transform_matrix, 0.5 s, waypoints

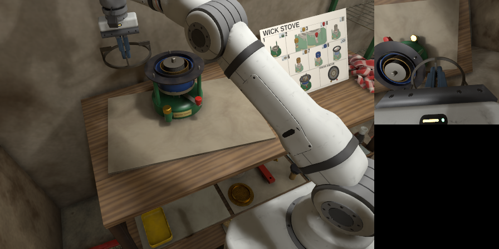R 722 268 288, 1 0 -100, 17 98 1, 4. Base. Camera -30 349 697, 65 -24 -72, -39 -92 -5
matrix: -0.985 0.174 0.007 0.722 0.174 0.985 0.005 0.268 -0.006 0.006 -1.000 0.288; gripper: 0.004
base: 0.000 0.000 0.000

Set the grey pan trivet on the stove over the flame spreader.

matrix: -0.984 0.175 0.012 0.670 0.175 0.985 0.004 0.122 -0.011 0.006 -1.000 0.283; gripper: 0.000
